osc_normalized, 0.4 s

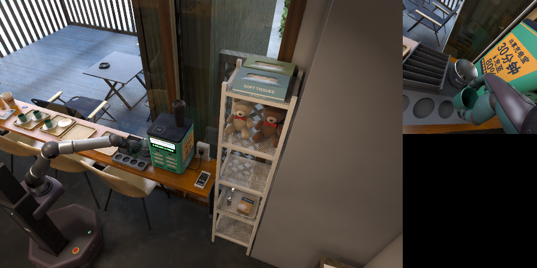R 489 -472 130, 0 1 -100, 93 -37 0, 45, tips 15 18 124, 24 78 125, 6 78 125, -10 43 56, -22 42 51. Base. Camera -502 -1362 1474, 68 26 -68, 36 -93 0

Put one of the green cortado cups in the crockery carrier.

[-0.028, -0.134, -0.030, 0.000, 0.000, 0.000, 0.37, 0.000, 0.000, 0.000, 0.000, 0.000, 0.000, 0.000, 0.000, 0.000, 0.000, 0.000, 0.000, 0.000, 0.000, 0.000, 0.000, 0.000, 0.000]
